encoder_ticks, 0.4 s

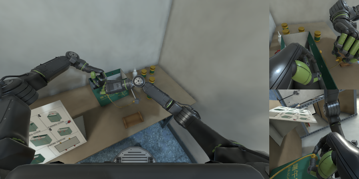R joints 45 8 -53 87 96 -50 -83, 433 180 975, 24 68 -70, -47 71 53, 5, tips 17 30 106, 19 55 108, 7 45 66, -10 42 59, -22 40 53. L joints 80 42 -86 55 136 -84 -42, 509 214 978, -54 -28 -79, -47 89 0, 14, tips 15 -26 124, 16 -67 125, 6 -44 74, -10 -40 66, -22 -39 60. Torso joints 447. Base. Head 0 50. Camera 101 2 1411, 64 0 -77, 0 -100 0
2562,2144,1441,3036,3138,1477,1104,5,17,30,106,19,55,108,7,45,66,-10,42,59,-22,40,53,2957,2523,1066,2679,3600,1095,1575,14,15,-26,124,16,-67,125,6,-44,74,-10,-40,66,-22,-39,60,447,0,0,2048,2047,2616

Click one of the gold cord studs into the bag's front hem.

2564,2112,1446,2967,3154,1470,1049,2,17,31,106,20,51,105,7,45,65,-10,42,58,-21,41,53,2946,2523,1067,2682,3597,1102,1569,14,15,-26,124,15,-67,125,6,-44,73,-10,-40,66,-22,-39,60,447,0,0,2048,2048,2616
